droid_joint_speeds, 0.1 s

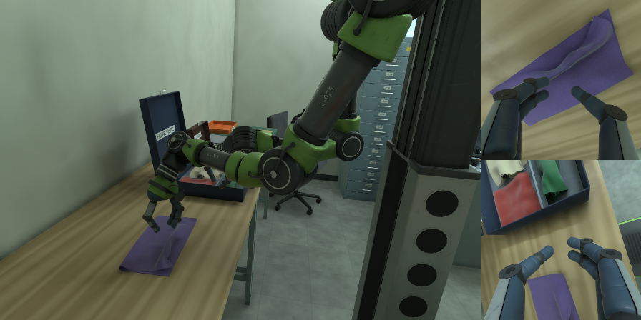R joints -26 -13 112 -51 -68 -141, 451 -200 947, 16 -41 -90, -95 20 -26, 20, tips 0 -19 145, 12 18 146, -12 18 147. L joints -29 18 74 -40 -88 -95, 555 42 891, 0 1 -100, 56 83 1, 33, tips 0 24 145, 12 -25 146, -12 -26 146. Torso joints 745. Base. Camera 219 775 1356, 15 -94 -31, -98 -17 5

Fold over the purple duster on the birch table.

[0.00, 0.00, 0.00, 0.00, 0.00, 0.00, 0.84, 0.000, 0.000, 0.000, 0.000, 0.000, 0.000, 0.000, 0.000, 0.000, 0.02, -0.13, 0.14, 0.07, 0.31, -0.39, 0.86, 0.000, -0.128, -0.046, 0.000, 0.096, -0.032, 0.000, 0.096, -0.031, 0.000, 0.000, 0.000, 0.00]
